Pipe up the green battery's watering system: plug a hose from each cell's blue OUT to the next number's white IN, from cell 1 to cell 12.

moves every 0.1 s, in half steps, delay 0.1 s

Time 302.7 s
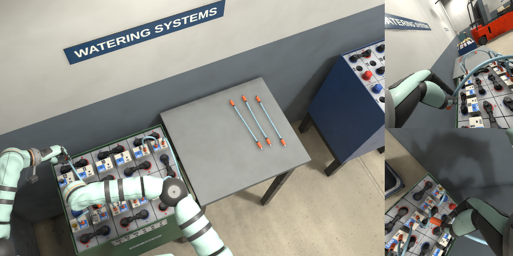C564 R418828338545582534414551491000t514531605i513547605m506538553e490785332 L390823374536593499436524427000t511469605i513453606m506462552e355805289

R536500543512502499500 L534496535495492490500
R550502563520504500500 L545498550491488487500t504473487i506529485e543518550
R558502577528508499500 L550498559488482481500t505468484i507533481
R554504579532510501500 L550500557488480477500t506464480i508536477
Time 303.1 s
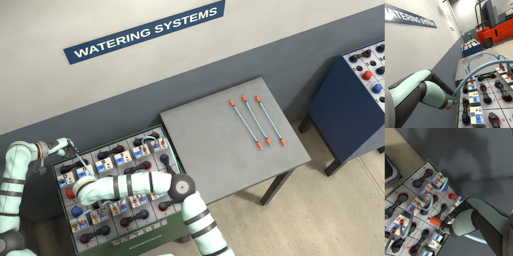C564 R426828349546578542414551500000t514531605i513547605m506538553e497785336 L397823383544590497443525422000t511469605i513453606m506462552e361807296

R547506574532510503500 L545500548488478475500t507461476i509540472e544520540
R539506567532512503500 L538500541488476475500t508458472i511543468e537524531
R532508561533514505500 L534502537488474475500t509455468i512545463e528518521
R529510555531514507500 L529504533490474475500
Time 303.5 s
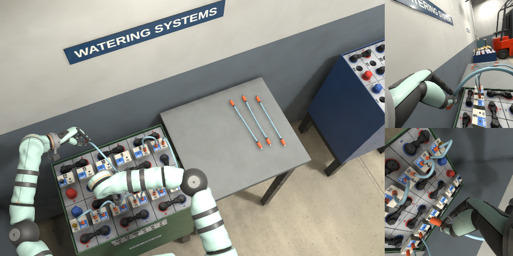C564 R435830367549567556414547520000t514531605i513547605m506538553e506786340 L406824394561580497462525411000t512469605i513453606m506462552e369811304

R527510552529516507500 L527506530490474475500
R525510550527516509500 L523506528488474475500t509456468i512546462
R523512546527516511500 L520508524488476475500
R522514542525518514500 L518510522490474477500
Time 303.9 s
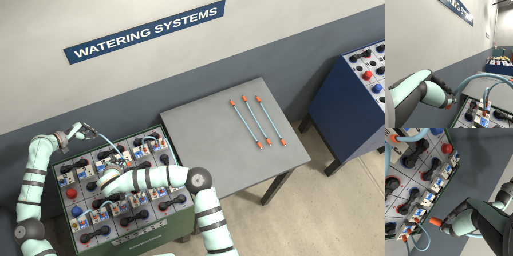C564 R441833379552557563415535539000t514531605i513547605m506538553e510788342 L412825402575566503485521404000t512467605i513452607m506462552e372814306

R520516540524520516500 L516510521490474477500t508458471i511545466
R516518541522520516500 L514512519490474477500t506463477i509541473
R514520539520520516500 L516516519490474477500t505469484i507535481m500499498
R512524539518520518500t502525488i505476488 L516520517490474475500t504476489i506528486m500499499
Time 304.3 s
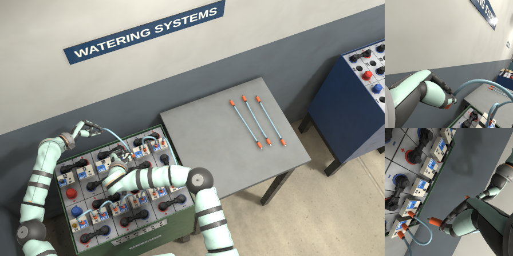C564 R444837389556552564419517556000t514531605i513547605m506538553e511792344 L415828408584553513507514401000t512468605i513452607m506462552e373818306

R510530539516520519500t502524489i505477489 L515528515490476477500i505528487
R508546539512518517500t502527487i505474487 L516542519492480481500t504474489m500500501
R506562538507512513500t503531483i506471483 L514558523492486485500
R505568528505506508500t504536479i507467478 L510566519495492490500m500501501
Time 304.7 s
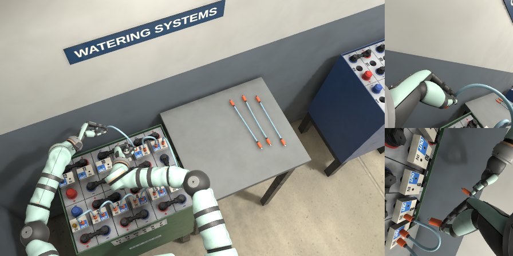C564 R446846398558554561427501569000t514530605i514547605m506538553e509800344 L418836413589540524525504403000t512470605i514454606m506461552e374822306

R506564516t505539475i508464474 L507562511t504469485i506531483
R504548504t505539476i508465475 L504548502t505465481i507535479
R502532498t503533482i506470482m500501499 L504532498t506461477i508539474
R502518496t502527488i505476488m500501498 L504516496498500500500t507458473i510542470
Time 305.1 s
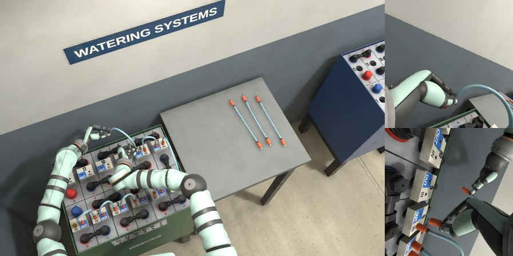C564 R446860401558554561428498570000t514531605i514547605m506538553e506811344 L419850416589537526527502404000t512469605i514454606m506462552e382832308

R504508498t501524489i504478489m500500499e494500497 L502506496t508455469i511544465
R502502498e494496497 Lt508454466i511545462
Rm500499501e496502498
Lt508456469i511544465
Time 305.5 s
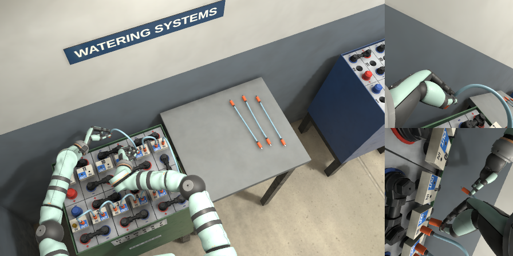C564 R446862401558554561428498570000t514530605i514547605m506538552e506811343 L419852416589538525527501404000t512468605i513453606m506462552e383832308

L502496496t506462477i509540473m500499499
Lt505468483i507535480m500499498
Lt503475489i505528487m500499499
L503494494
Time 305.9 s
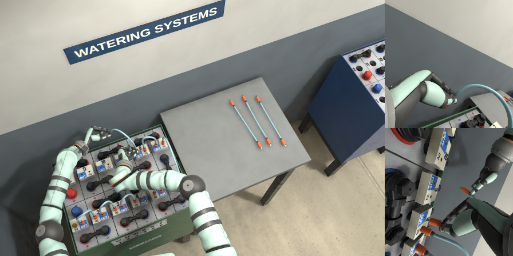C564 R446862401558554561428498570000t514530605i514547605m506538552e506811343 L419852416589538525527501404000t512469605i514453606m506461551e382832308

Lm500501501
Lt503473488
hold
hold
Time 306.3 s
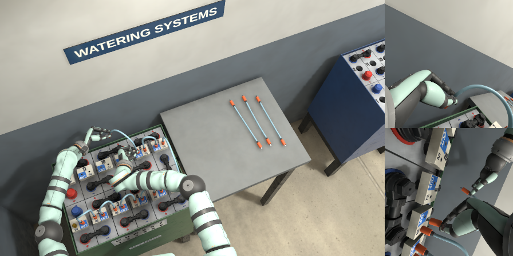C564 R446862401558554561428498570000t514530605i514547605m506538552e506811343 L419852415589538525527501404000t512470605i514454606m506462552e382832308

R500498500
R498500500
R498502498 Lm500500501
R502504498
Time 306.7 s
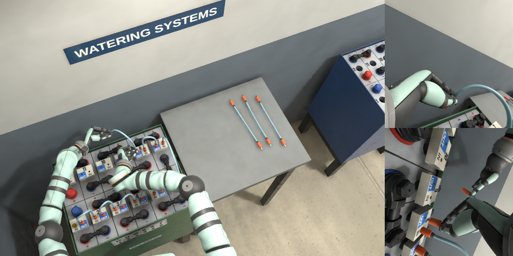C564 R445863402558554561428498570000t514530605i514547605m506538552e505811343 L419852415589538525527501404000t512470605i514454606m506462552e382832308

R504508498
R502508500
R502504500
R504502498t502527488i505476488
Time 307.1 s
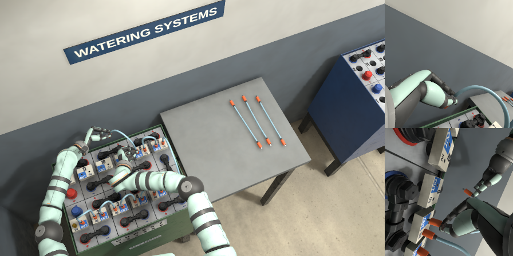C564 R445864402558554561428498570000t514530605i514547605m506538552e504812343 L419851415589538525527501404000t512470605i514454606m506462553e382832308

R506502497t503531484i506472484
R508502499t504535481i507468480
R510502501t505538477i508465476
R510504501t505542472i509462471
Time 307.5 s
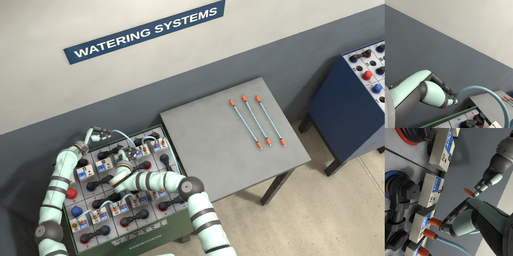C564 R446864402558554561428498570000t514530605i514546605m506538552e505813343 L419851415589538525527501404000t512470606i514454606m506462553e382832308

R508506501t506544468i510460467
R506508499
Rt507544468
hold
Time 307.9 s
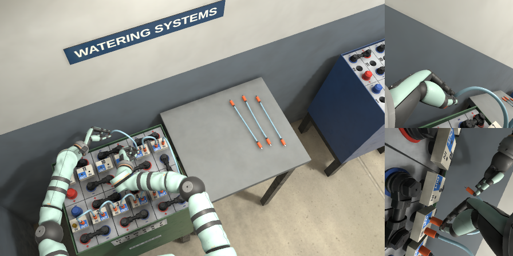C564 R446865402558554561428498570000t514531605i514547605m506538552e505813343 L419851415589538525527501404000t512470606i514454606m506462553e382832308

hold
R504510500
R504516500
hold
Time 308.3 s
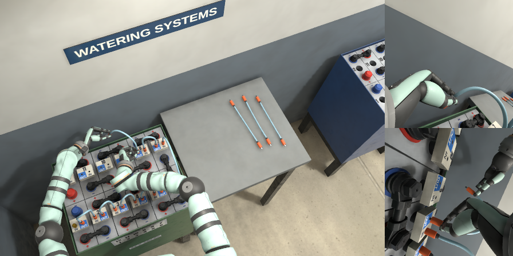C564 R446865402558553561428498570000t514531605i513547605m506538552e505813343 L419851415589538525527501404000t512470606i514454606m506462553e382832308

hold
hold
R506516501
R508516501
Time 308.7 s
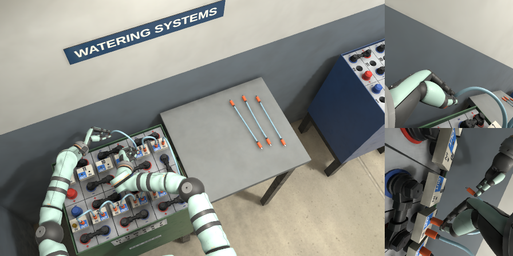C564 R446866402558553562428498570000t514532604i513547605m506538552e505814343 L419851415589538525527501404000t512470606i514454606m506462553e382832308

R508516499
Rt509539472i510461470
Rt508536477i508464475m500500501
Rt507532481i507467479
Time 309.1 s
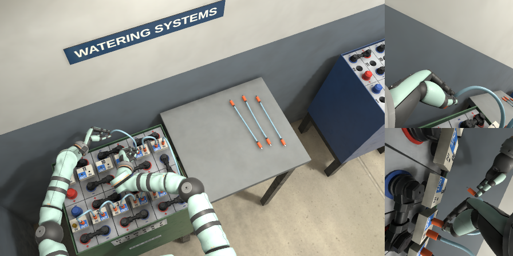C564 R446866402558553562428497570000t510534604i514546605m506538553e505814343 L419851415589538525527501404000t512470606i514454606m506462553e382832308

Rt507528485i506471483m500500502
R510512497t506524488i505475487
R510514495t505519492i504480491m500500502
R510516495t505514495i503484494m500499502
R510516495t504508498i502489496m500499503
